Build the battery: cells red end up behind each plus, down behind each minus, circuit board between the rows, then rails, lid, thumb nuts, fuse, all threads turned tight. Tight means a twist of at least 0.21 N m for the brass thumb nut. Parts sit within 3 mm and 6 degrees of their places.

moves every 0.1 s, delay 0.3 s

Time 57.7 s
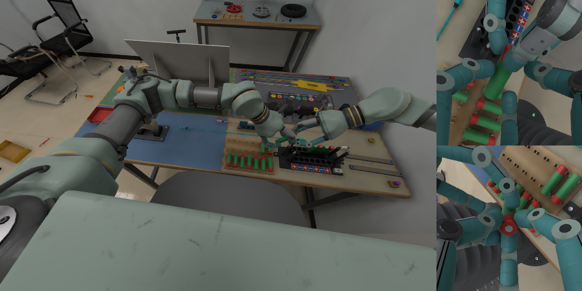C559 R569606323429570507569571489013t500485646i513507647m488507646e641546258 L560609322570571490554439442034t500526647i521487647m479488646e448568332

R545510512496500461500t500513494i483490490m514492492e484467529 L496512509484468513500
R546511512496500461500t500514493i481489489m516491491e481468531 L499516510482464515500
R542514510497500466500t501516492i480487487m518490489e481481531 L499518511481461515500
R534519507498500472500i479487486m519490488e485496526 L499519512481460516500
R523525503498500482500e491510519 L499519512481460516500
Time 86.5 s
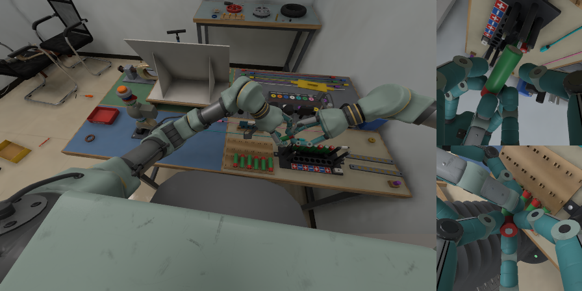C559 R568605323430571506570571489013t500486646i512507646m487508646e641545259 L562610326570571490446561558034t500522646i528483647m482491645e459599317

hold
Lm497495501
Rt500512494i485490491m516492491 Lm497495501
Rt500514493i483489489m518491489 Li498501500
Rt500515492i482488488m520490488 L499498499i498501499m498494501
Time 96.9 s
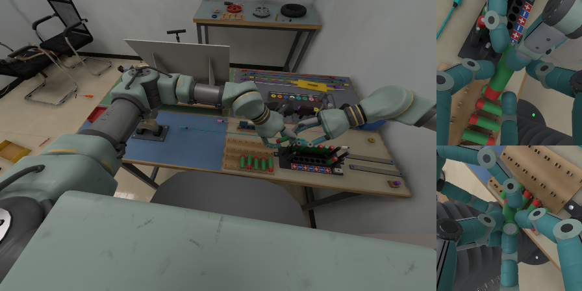C559 R569605323429570507569572489012t500486646i513507646m488507645e641547257 L561610321570571490554439442036t500528647i522487647m478487647e450564333

R498499498 L499498499t500499500i499501499
R500499498500500499500 L497496499
R503500497500500497500 L493494500500499500500t500499499
R515501496499500491500t500512494i482490490m515492492 L487491500498496501500t500499499
R529503494499500484500t500510496i485492492m512494494 L481493499496491504500t500498499
R545506492498500476500t500510495 L477499497491481507500t500499500
R555508489497500470500m513494493 L475507496487473511500
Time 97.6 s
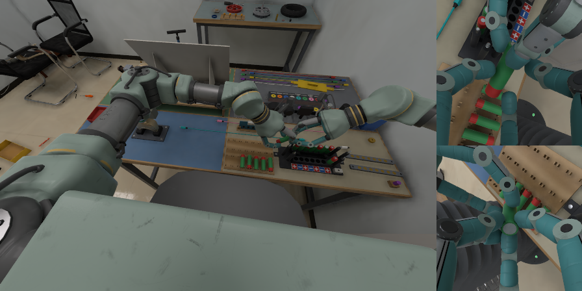C559 R570606322430571507570570489012t500486646i513507646m488507645e641546256 L560609321570571490554439443034t500526647i521488647m478487646e448563333

R562510488496500467500i485490491m514493492e500480496 L474513494483466513500
R563510488496500466500t500512493i483489489m516492490 L474517494482463515500
R560512489497500467500t500514492i481488487m518491489 L474519494481461516500
R553515490497500471500i480488487 L474519495481461516500
R540521492498500478500m518491489 L474519494481460516500
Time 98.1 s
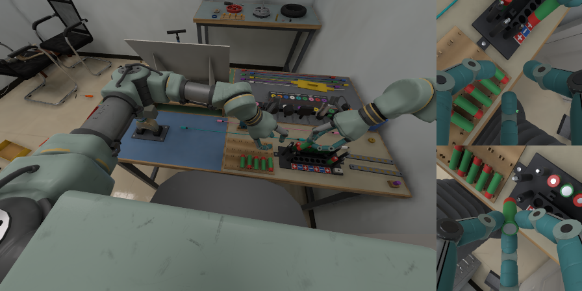C559 R590610319459591504590541487013t500486646i513508646m488507646e642541253 L551610321562578500575440472034t500525647i521488646m478487646e445562333

R527526495498500486500 L474519494481460516500
R515527497 L475519495481461515500
R508523498t500509496i486491492m513495494 L476520496482464514500
R503515498 L480524497485470512500
L484527497489478509500
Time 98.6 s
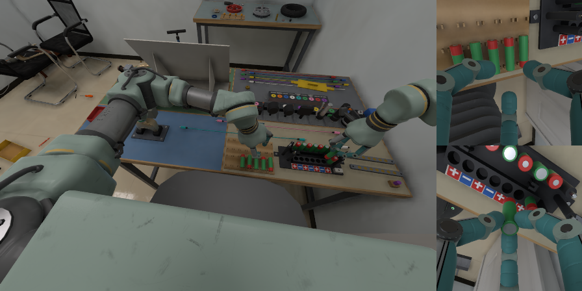C559 R615620315499600500599501486012t500486646i513507646m488507646e642539254 L537621319536593505582466546034t500525647i521488646m478487646e448566332

R499501499t500510495m513494493 L490529497494487506500
L495528498497494503500
L499521499
R499498499 L499512500
L499504499
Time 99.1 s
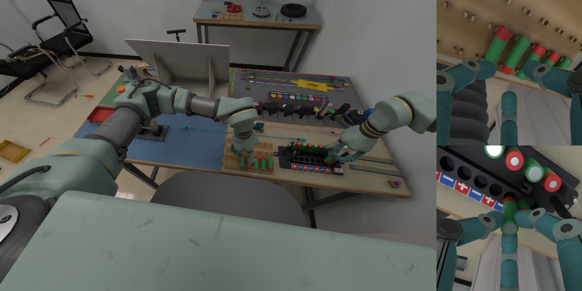C559 R617625314500600499599500486013t500486646i513507646m488507646e642540254 L529633317520598497561490579034t500525647i521488646m478487646e448574330

hold
L499499499
hold
hold
R499500500 L499503499
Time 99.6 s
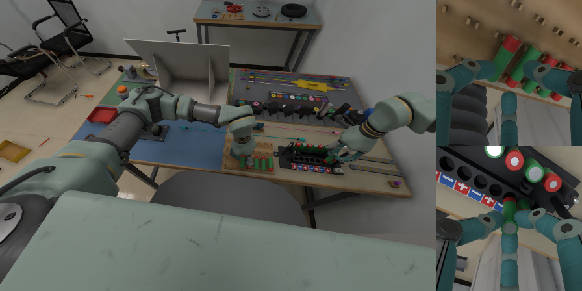C559 R617626314500600499599500486013t500486646i513507646m488507646e642540254 L529638317520598497560490579034t500525647i521488646m478487646e448576329

R498502500 L499507500
R498504501 L499512500
R498505500 L499514500
R499505500 L499514499
R499506499 L499511499t500496500i497502500m503502500
R499507499 L500507499t500495500i496502500m504502500
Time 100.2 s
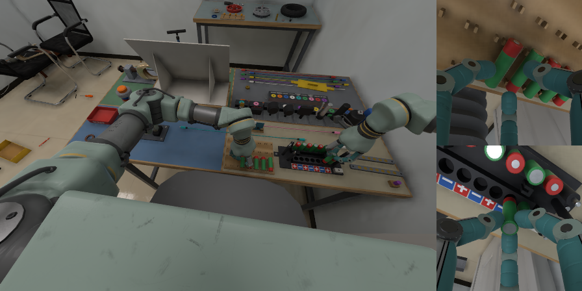C559 R616627315500600499599500486013t500486646i513507646m488507646e642541255 L529642318520598497560490579034t500525647i521488646m478487646e448578329

R499508498 L500504499t500495500i496502500m504502500
R499508498 L500502499t500495500i496502500m504503500
R499507498 L500501499t500495500i501500500m504503500
R499506499 L501501499t500495500
R499503499 Lt500494500m504503500
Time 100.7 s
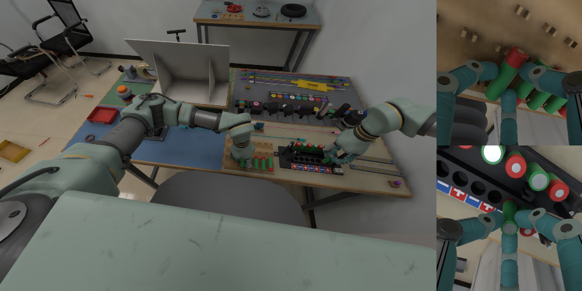C559 R616631315500600499599500486013t500486646i513507646m488507646e642543256 L530646318520598497560490579025t500520647i518489647m482489646e448581328

L501500499t500494500i499501500m504503500
R499499499 L501500499t500499499i499500500m504503500
L501501499m504504500
Lt500501499i499501500m505504500
Lt500495498i495503498m504503497
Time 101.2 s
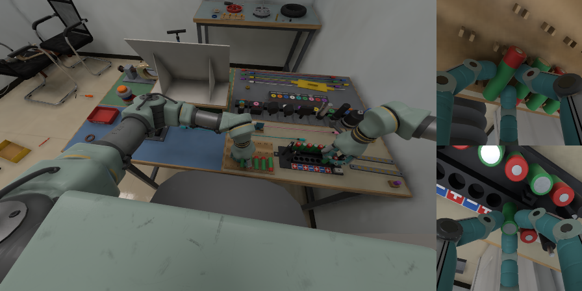C559 R617633315500600500599500486013t500486646i513507646m488507646e642544257 L530646318520598497561490579020t500514648i520488647m486491647e449581328

Lt500490496i489507495m510506493
Lt500485494i483510492m515509490
Lt500487494i483510492m514507491
Li483511492m510503495
Rt501508496i489494494m510496495 Lm508501496
